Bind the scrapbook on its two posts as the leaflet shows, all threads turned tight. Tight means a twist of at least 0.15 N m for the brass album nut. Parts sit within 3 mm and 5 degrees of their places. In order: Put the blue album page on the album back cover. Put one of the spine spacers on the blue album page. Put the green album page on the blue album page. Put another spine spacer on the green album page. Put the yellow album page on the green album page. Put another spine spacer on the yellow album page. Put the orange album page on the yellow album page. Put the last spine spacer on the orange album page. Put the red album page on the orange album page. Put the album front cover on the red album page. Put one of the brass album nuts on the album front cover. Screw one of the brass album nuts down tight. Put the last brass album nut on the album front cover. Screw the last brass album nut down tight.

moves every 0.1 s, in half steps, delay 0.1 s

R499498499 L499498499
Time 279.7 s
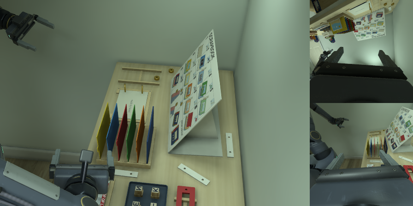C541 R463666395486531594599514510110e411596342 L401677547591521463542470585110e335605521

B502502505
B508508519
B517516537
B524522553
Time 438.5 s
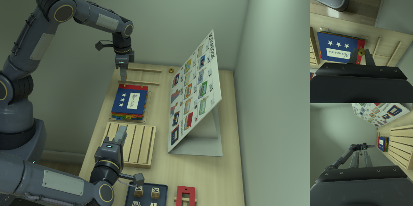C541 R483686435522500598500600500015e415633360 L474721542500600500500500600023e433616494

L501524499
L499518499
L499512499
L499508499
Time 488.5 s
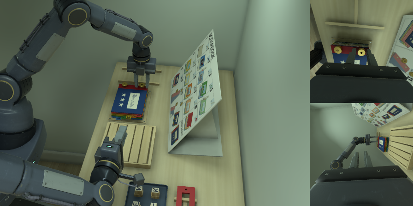C541 R483686435522500598500600500015e415633360 L492729541500600500600500499033e441625502

L497496500500390500500
L497498500500388500500
L499498499500398500500
L499498499500436500500
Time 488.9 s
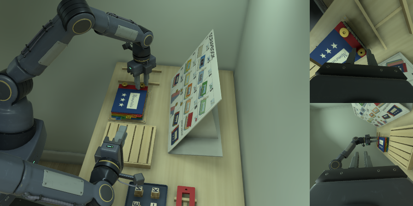C541 R483686435522500598500600500015e415633360 L492729541500600500568500573033e445627495

L499498499500476500500
L497498497500496500500
hold
L497498500
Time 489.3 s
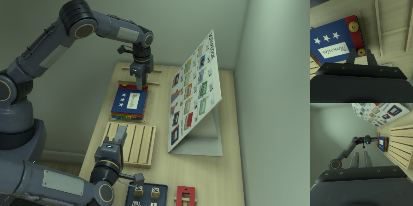C541 R483686435522500598500600500015e415633360 L492729541500600500544500590033e447628493

L497498500500500500468
hold
hold
hold
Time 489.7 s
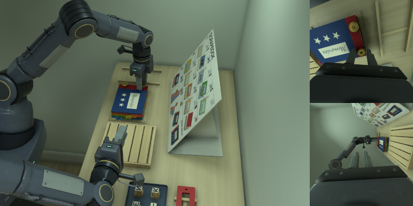C541 R483686435522500598500600500015e415633360 L492729541500600500544500590033e447628493

hold
hold
L499498499501508499500
L499498499501546499500
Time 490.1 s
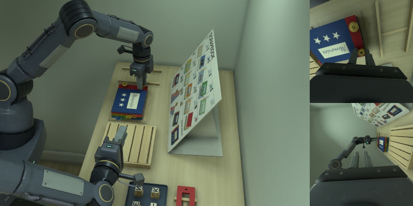C541 R483686435522500598500600500015e415633360 L492729541500600500544500590023e447628493

L499498499500586500500
L499498499500606500500
L499498499500610500500
L499498499500610500500
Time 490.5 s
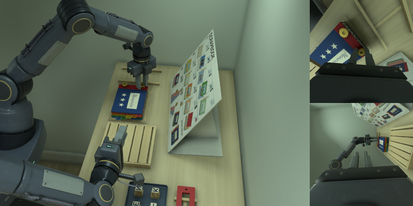C541 R483686435522500598500600500015e415633360 L492729541500600500583500556023e444626497

L497498500500610500500
L497498500500610500500
L497498500500610500500
L497498500500610500500
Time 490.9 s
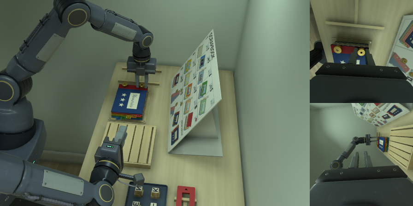C541 R483686435522500598500600500015e415633360 L492729541500600500598500480023e440624504

L497498500500614500500
L499498499500612500500
L499498499500612500500
L499498499500610500500
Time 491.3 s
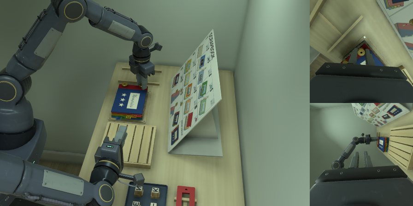C541 R483686435522500598500600500015e415633360 L492729541500600500553500415023e437624510

L497498500500610500500
L497498500500610500500
L497498500500610500500
L499498499500610500500e493504516
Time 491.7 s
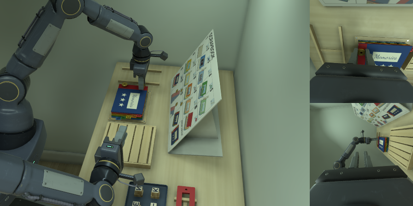C541 R483686435522500598500600500015e415633360 L492729541500600500476500403023e434624515

L499498499500610500500
L497498497500612500500
L497498497500610500500
L496498499500612500500
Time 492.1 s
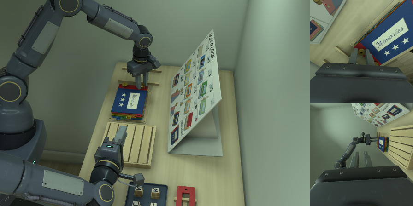C541 R483686435522500598500600500015e415633360 L492729541500600500414500450023e432625519

L496498499499612499500
L496498499500610500500
L497498497500612500500
L497498497500612500500
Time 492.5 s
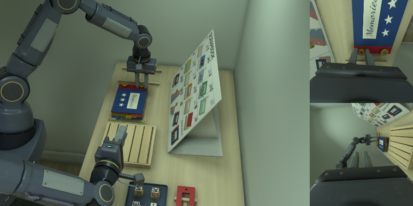C541 R483686435522500598500600500015e415633360 L492729541500600500404500527023e430625524

L497498497500602500500
L499498499500566500500
L497498500500526500500
hold
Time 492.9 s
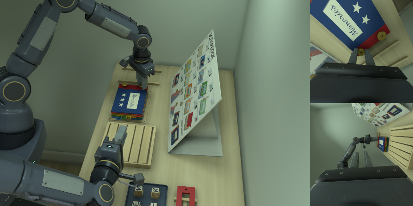C541 R483686435522500598500600500015e415633360 L492729541500600500442500582023e429627527

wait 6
L497498500500500500510
hold
hold
hold
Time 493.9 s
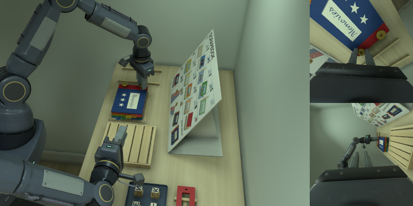C541 R483686435522500598500600500015e415633360 L492729541500600500444500583023e429627527

hold
hold
L497498497500476500500
L497498497500434500500
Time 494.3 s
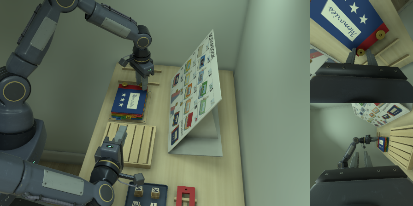C541 R483686435522500598500600500015e415633360 L492730541500600500443500582033e428627527

L499498499500402500500
L499498499500392500500
L497498500500392500500
L497498500500390500500
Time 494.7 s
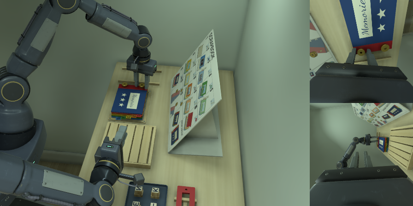C541 R483686435522500598500600500015e415633360 L492730541500600500404500527033e430626524

L499496499500388500500
L499496499500390500500
L499498499500390500500
L499498499500392500500
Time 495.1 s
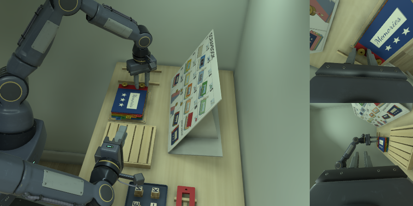C541 R483686435522500598500600500015e415633360 L492729541500600500413500450033e432625520

L497498497500390500500
L496498499500390500500
L497498500501390501500e518498470
L497498500501390501500
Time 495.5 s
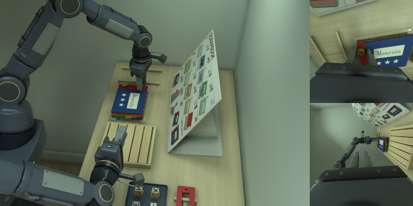C541 R483686435522500598500600500015e415633360 L492730541500600500474500403033e434624516

L499498499500390500500
L499498499500390500500
L499498499500392500500
L499498499500390500500
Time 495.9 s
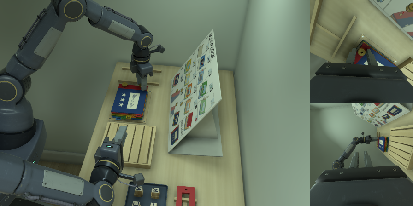C541 R483686435522500598500600500015e415633360 L492730541500600500551500414033e437624510

L497498500500390500500
L499498499500390500500
L499498499500390500500
L499496499500392500500
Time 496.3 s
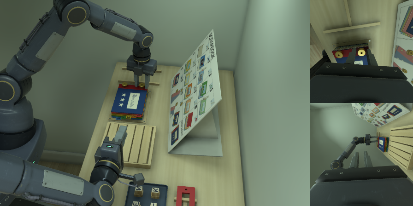C541 R483686435522500598500600500015e415633360 L492730541500600500597500477033e440625505

L496498499500392500500
L497498500501392499500
L497498500500388500500e522514460
L499498499500392500500
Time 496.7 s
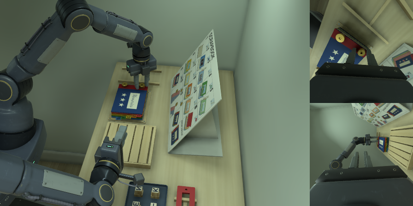C541 R483686435522500598500600500015e415633360 L492730541500600500585500553033e443626499

L499498499500416500500
L499498499500458500500
L497498500500488500500
hold
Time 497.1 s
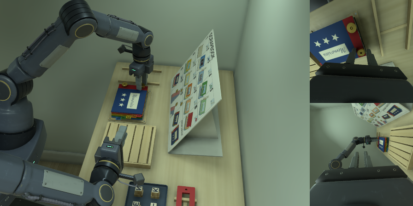C541 R483686435522500598500600500015e415633360 L492730541500600500550500587033e447628493

hold
L499498499500502500467
hold
hold
hold
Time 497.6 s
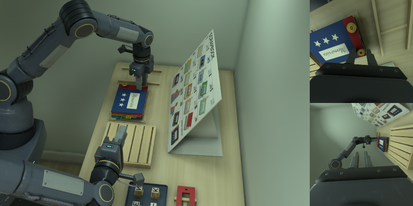C541 R483686435522500598500600500015e415633360 L492730541500600500550500587029e447628493

hold
hold
L497498500501524499500
L497498500501566499500
L496498499500596500500
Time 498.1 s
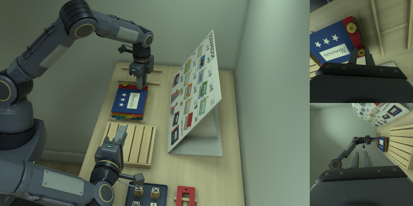C541 R483686435522500598500600500015e415633360 L492730541500600500555500583023e446628494

L496498499500608500500
L497498497500612500500
L497498497500612500500
L496498499500610500500
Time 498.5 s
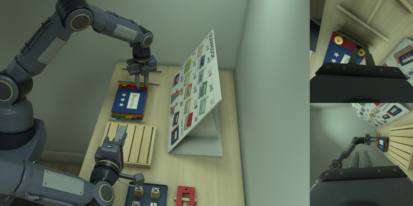C541 R483686435522500598500600500015e415633360 L492730541500600500597500524023e443625500

L496498499500610500500
L496498499500612500500
L496498499500612500500
L496498499500612500500
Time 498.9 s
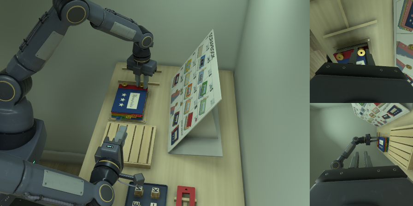C541 R483686435522500598500600500015e415633360 L492730541500600500585500447023e439624506

L496498499500612500500
L496498499500610500500
L496498499500608500500
L496498499500610500500
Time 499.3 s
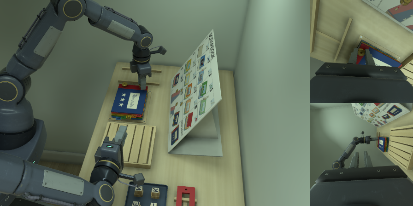C541 R483686435522500598500600500015e415633360 L492730541500600500521500402023e436624512

L496498499500610500500
L494498500500612500500
L494498500500610500500
L494498500500608500500
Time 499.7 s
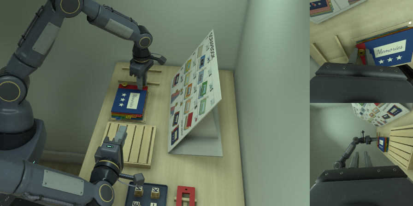C541 R483686435522500598500600500015e415633360 L492730541501600500444500417023e433624517

L496498501501612501500
L496498501501610501500
L496498501500608500500
L497498500500608500500
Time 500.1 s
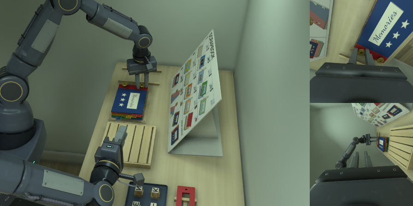C541 R483686435522500598500600500015e415633360 L492730541500600500401500483023e431625522

L497498500500610500500
L496498499500610500500
L496498499500610500500
L497498500500588500500
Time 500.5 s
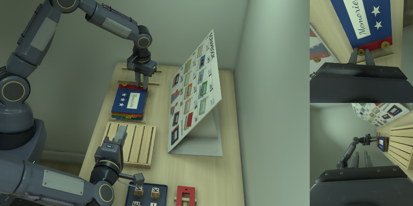C541 R483686435522500598500600500015e415633360 L492730541500600500418500557023e429626526

L497498500500544500500
hold
hold
L497498500500500500510
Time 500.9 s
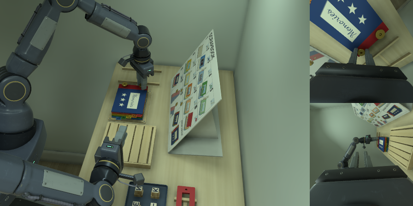C541 R483686435522500598500600500015e415633360 L492730541500600500447500585023e428627528

hold
hold
hold
L497498497500492500500
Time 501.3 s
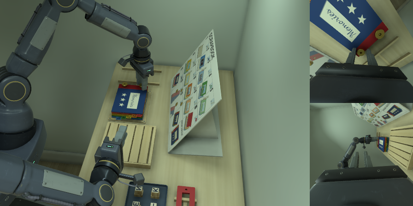C541 R483686435522500598500600500015e415633360 L492730541500600500448500585033e428627528

L497498497500456500500
L497498497500416500500
L499496499500394500500
L499496499500388500500
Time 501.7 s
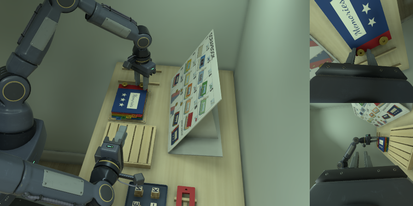C541 R483686435522500598500600500015e415633360 L492730541500600500419500558033e429627527

L499498499501388499500e515492473
L499498499501390499500
L499498499500392500500
L497498500500392500500
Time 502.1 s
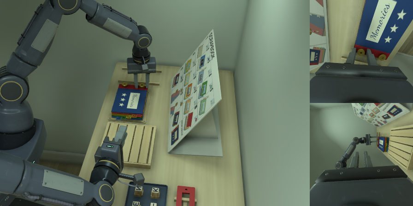C541 R483686435522500598500600500015e415633360 L492730541500600500402500482033e431625522

L499498499500388500500
L499498499500390500500
L499498499500392500500
L499498499500392500500
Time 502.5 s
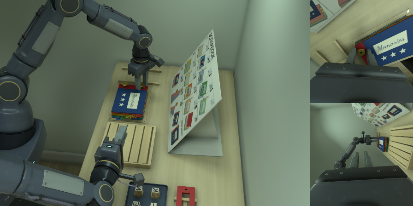C541 R483686435522500598500600500015e415633360 L492730541500600500445500417033e433624517

L497498497500390500500
L497498500500392500500
L497496500500390500500
L499496499500388500500
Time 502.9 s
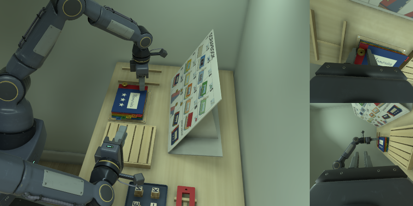C541 R483686435522500598500600500015e415633360 L492730541500600500520500402033e436624513

L499498499500388500500
L499498499500390500500
L497498500500388500500
L497498497500390500500
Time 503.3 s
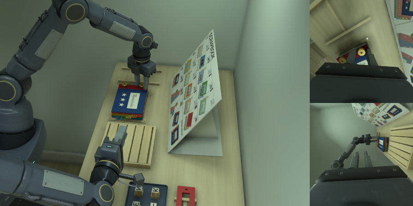C541 R483686435522500598500600500015e415633360 L492730541500600500584500446033e439624507

L499498499500390500500
L499498499500390500500
L497498500500390500500e521512464
L496498499500390500500
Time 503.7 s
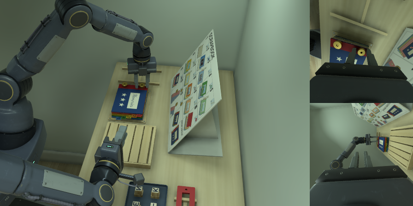C541 R483686435522500598500600500015e415633360 L492730541500600500597500523033e442625502

L499498499500392500500
L499498499501400499500
L499498499501434499500
L499498499500474500500
